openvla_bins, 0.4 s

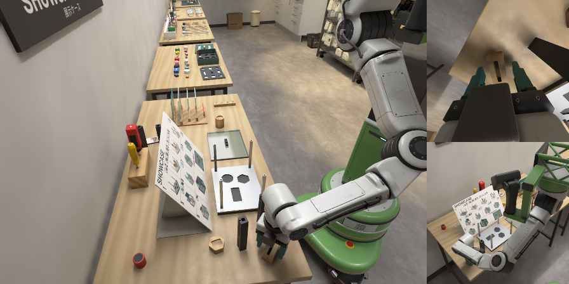R 181 334 771, 4 80 60, -83 -31 47, 62. Base. Camera 768, -4 -80 -60

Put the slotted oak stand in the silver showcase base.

128 131 131 128 128 128 60 128 128 128
